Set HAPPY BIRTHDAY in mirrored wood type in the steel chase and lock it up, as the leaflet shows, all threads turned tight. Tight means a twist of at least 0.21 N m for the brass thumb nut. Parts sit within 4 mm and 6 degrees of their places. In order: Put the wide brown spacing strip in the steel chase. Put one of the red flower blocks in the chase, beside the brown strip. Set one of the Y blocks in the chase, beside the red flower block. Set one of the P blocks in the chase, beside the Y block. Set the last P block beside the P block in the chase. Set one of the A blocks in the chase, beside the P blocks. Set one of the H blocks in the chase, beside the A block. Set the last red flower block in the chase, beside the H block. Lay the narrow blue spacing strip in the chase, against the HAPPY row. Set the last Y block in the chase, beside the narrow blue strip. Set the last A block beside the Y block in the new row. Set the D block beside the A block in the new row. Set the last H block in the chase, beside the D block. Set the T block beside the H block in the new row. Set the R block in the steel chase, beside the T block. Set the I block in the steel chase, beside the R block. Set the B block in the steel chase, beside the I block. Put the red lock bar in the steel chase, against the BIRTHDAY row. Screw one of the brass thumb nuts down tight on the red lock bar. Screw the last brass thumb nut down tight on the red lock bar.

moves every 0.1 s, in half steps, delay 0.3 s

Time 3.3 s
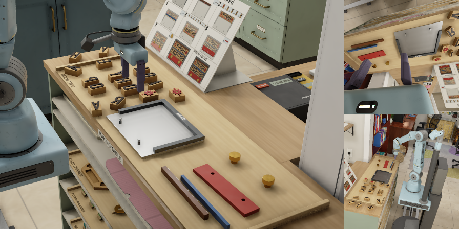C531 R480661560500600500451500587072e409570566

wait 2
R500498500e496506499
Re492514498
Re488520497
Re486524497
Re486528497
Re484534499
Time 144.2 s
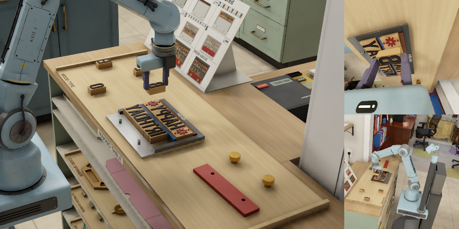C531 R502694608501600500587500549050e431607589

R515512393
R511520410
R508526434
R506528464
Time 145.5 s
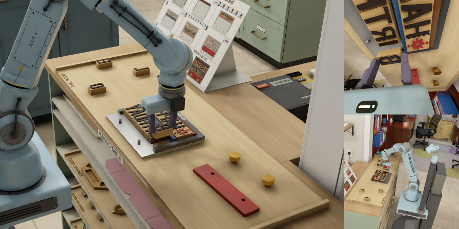C531 R507703570500600499587501549050e439608581

R498518502
R500518502
R500520500
R500514500
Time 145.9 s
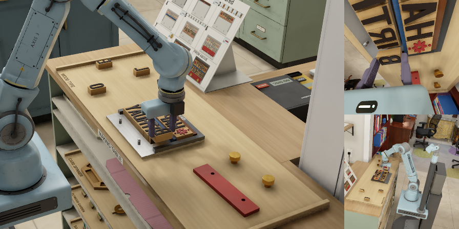C531 R507706570500600499587501549050e441609582

R502508500
hold
R500502500
hold
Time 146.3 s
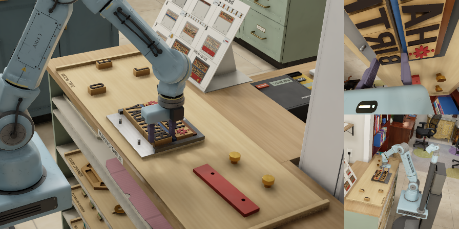C531 R507710570500600499587501549050e443610582

hold
hold
R500500500502500500510
R500500500502500500506
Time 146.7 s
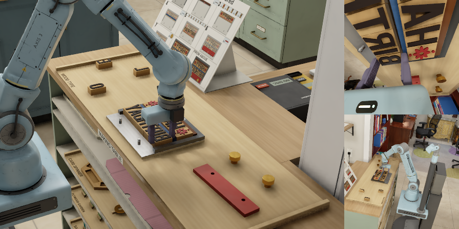C531 R507710570500600499587501549050e443610582

hold
hold
R502496500
R502490500
R502476498
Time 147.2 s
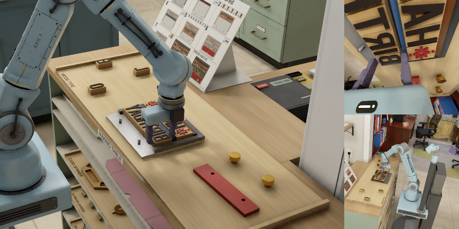C531 R507710570500600500587500549056e444610582

R503460495
R522458476500498500500
R549464445500496500500
R570476421500496500500
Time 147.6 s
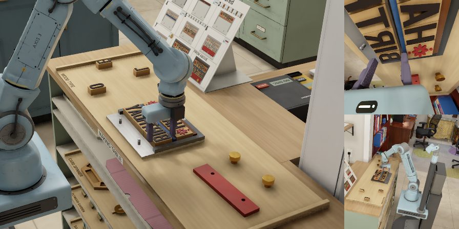C531 R507706570500600500587500549056e441609581

R577486410500496500500e570536480
R580496407500496500500
R579502409500496500500
R577506408498496498500
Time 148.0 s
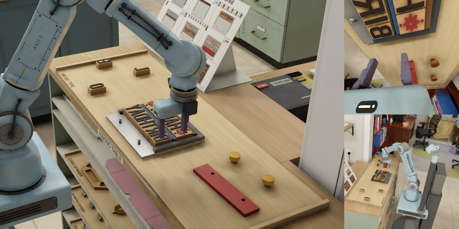C531 R519699557500600500586500551056e451613577

R574512414498496498500
R565518426500496498500
R552526442
R532528464500498500500
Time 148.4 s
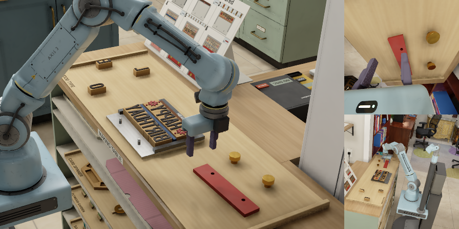C531 R536700537500600500584501554056e468625568

R516528485
R503520497
R498508500
hold
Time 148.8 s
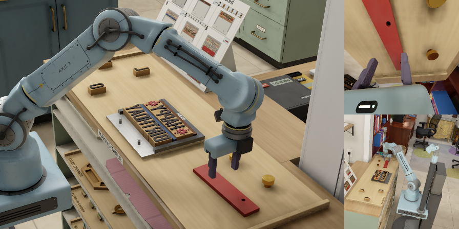C531 R545704526499600500583501556056e476632562

R500500502
hold
hold
R500520500498500498500
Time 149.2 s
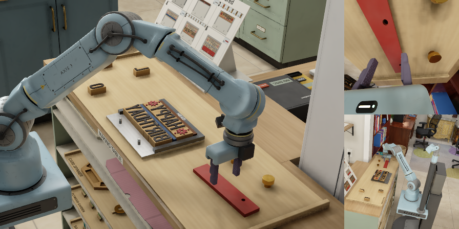C531 R546707526500600500583500556056e476633561

R500540500
R500538500
R498524498
R498512498
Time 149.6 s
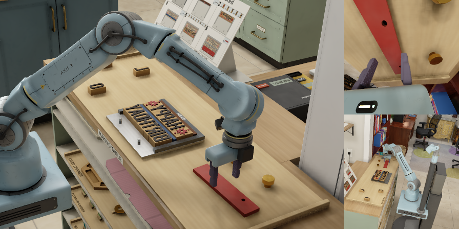C531 R546711526501600499583500556056e477634562

R498508500
hold
hold
hold
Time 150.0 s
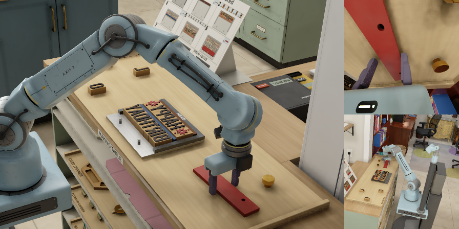C531 R546715525501600499583500556056e478635561

R500500500500500500460
R500500500500500500460
R500500500500500500460
R500500500500500500460
R500500500500500500490
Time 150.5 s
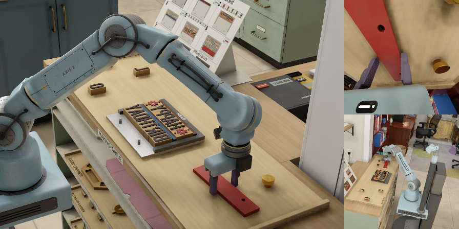C531 R545715525501600499583500556044e478635562

R500500500500500500490
R500484500500500500490
R500458500
R481440512500480500500
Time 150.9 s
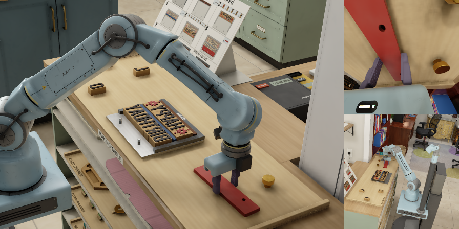C531 R545715525500600499583500556043e478635562

R445438535500444500500
R419446554500414500500
R410462558500400502500
R409478560500394502500
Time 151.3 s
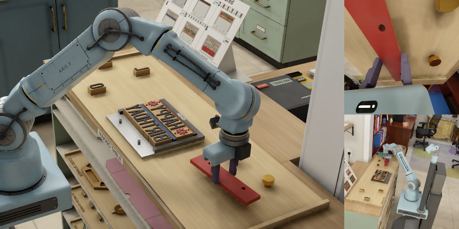C531 R540705529501600500570500571043e470627563

R409484560500392502500
R410488556500392502500
R412492557500390502500
R412492559500392500500
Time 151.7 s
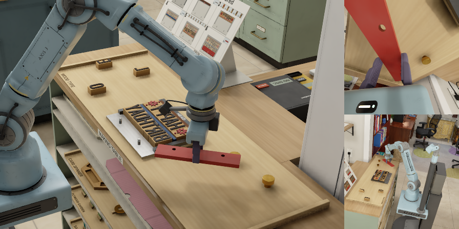C531 R520699542501600500498500600043e450612564

R412494559500394500500
R412498557500392500500
R412500557500392502500
R410504558500392502500
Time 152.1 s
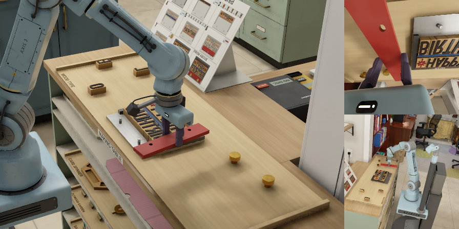C531 R500697555501600500424501565043e431604565

R412508559500394500500
R419514552500408500500
R431520544502426500500
R452526533502450502500
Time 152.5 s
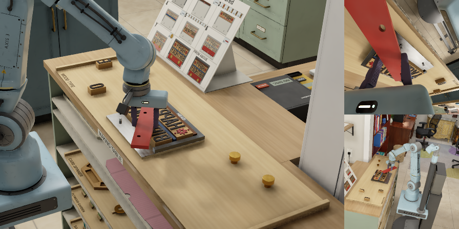C531 R480699568501600499401500488043e414600567

R479526514500480500500
R495520503500496500500
R500510500
hold
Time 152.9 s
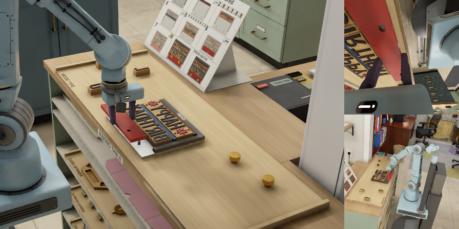C531 R470704574500600499413500451043e408600568

hold
hold
R509502504502500498500
R517506508504500499500
R524510513
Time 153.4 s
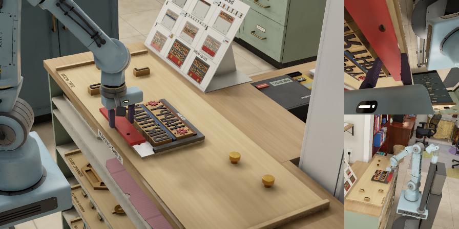C531 R470706574500600499413500451043e409600568

R524510513
R520506511
R515502507
R509500506
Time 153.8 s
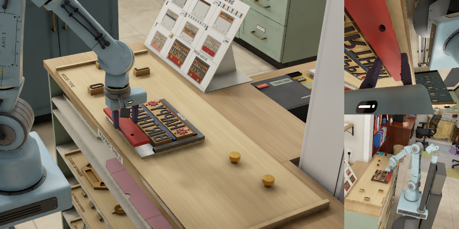C531 R473708577500600501413501451043e415601569

R505500503500500498500
R502502502504500491500
R500506500510500484500
R498506500512500482500
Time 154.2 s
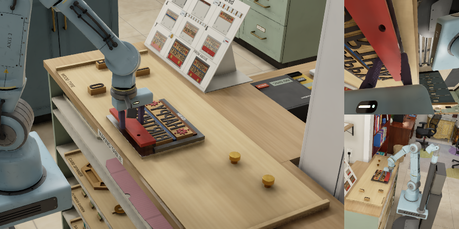C531 R476708578500600501413501451043e418601569

R500504500510500484500
R498504500507500487500
R498504500504500491500
R500504500506500493500
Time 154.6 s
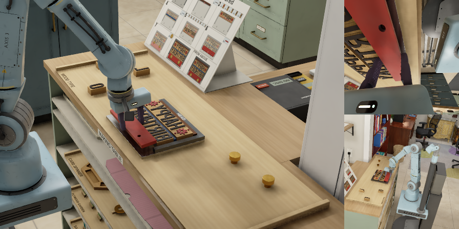C531 R476710578511599508414514451043e414600568

R500502500506500493500
hold
R500498500500500498500
hold
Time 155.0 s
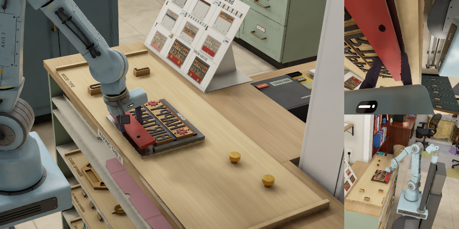C531 R476711578518598511415521452043e412600568

R500500500
R500500500500500500510
R500500500500500500507
hold
hold
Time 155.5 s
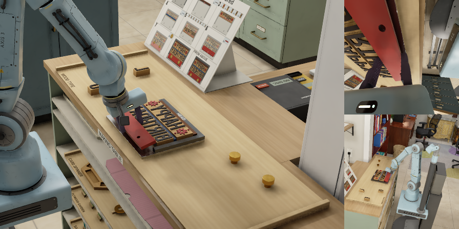C531 R476711578520597512415523452043e412600568

hold
R500496500
R500494500
R500496500
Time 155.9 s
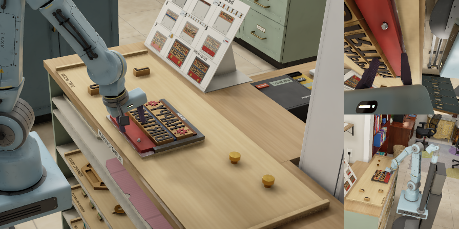C531 R476711578520597512415523452051e412600568

R500498500
hold
hold
R500492500500500500490
R500482500
